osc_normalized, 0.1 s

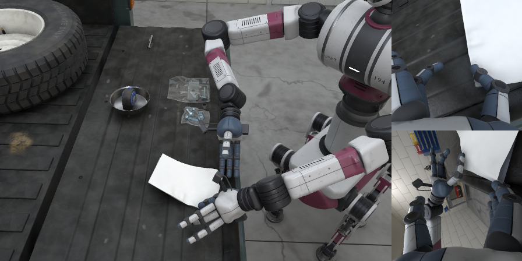R 696 -96 83, 71 61 -36, -36 -13 -93, 126, tips 0 -76 145, 23 73 146, 0 74 147, -23 74 147. L 848 -61 27, 45 -65 -61, -89 -35 -29, 54, tips 0 37 145, 23 -101 130, 0 -35 147, -23 -103 129. Camera 1270 353 882, -51 -53 -68, -73 69 2

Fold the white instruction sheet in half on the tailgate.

[0.000, 0.000, 0.000, 0.000, 0.000, 0.000, -1.00, 0.000, 0.000, 0.000, 0.000, 0.000, 0.000, 0.000, 0.000, 0.000, 0.000, 0.000, 0.000, 0.007, 0.007, -0.001, -0.003, 0.001, 0.025, 0.17, 0.000, 0.000, 0.000, 0.000, 0.000, 0.000, 0.000, 0.000, 0.000, 0.000, 0.000, 0.000]
